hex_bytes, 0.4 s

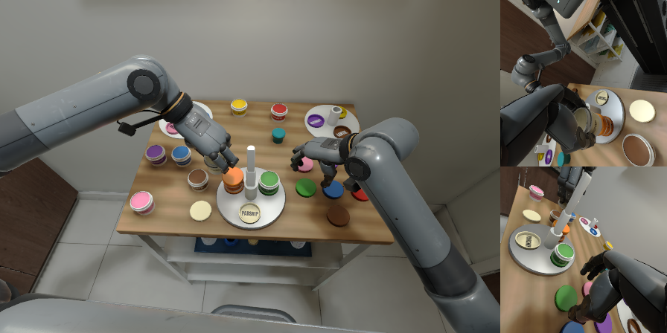R 154 515 339, 0 100 2, -73 -1 69, 63, tips 17 6 123, 27 86 124, 6 86 124, -13 40 67. L -79 451 335, 13 97 20, -82 0 57, 40, tips 16 -18 123, 26 -75 125, 6 -74 125, -14 -43 56. Base. Head 5 55. Camera 590, 0 82 57, 100 0 0

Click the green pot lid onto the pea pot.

8008008008008008005688008008008008008008008008008008008009E14909A484C80C93ABCC800800800800800800800800800800800800800800800800800
